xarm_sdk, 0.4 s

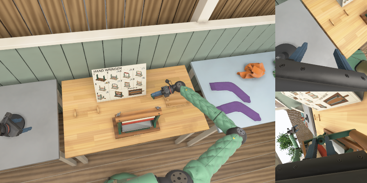R 715 -337 166, 0 93 -37, 8 -37 -92, 23. L 602 541 275, 38 -42 -83, -74 -67 0, 78. Base. Camera 139 44 1462, 43 -18 -89, -21 -97 10
right.set_servo_cartesian([715.0, -337.3, 166.0, -112.1, -4.4, 1.9])
right.set_gripper_position(178)
left.set_servo_cartesian([602.0, 541.5, 274.8, -179.7, -34.4, -48.0])
left.set_gripper_position(605)
base.move(0.0, 0.0, 0.0)

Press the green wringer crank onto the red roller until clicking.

right.set_servo_cartesian([674.7, -420.5, 155.8, -101.3, -2.2, 0.6])
right.set_gripper_position(67)
left.set_servo_cartesian([602.2, 541.0, 275.0, -179.7, -34.4, -48.0])
base.move(-0.1, 0.0, 0.0)
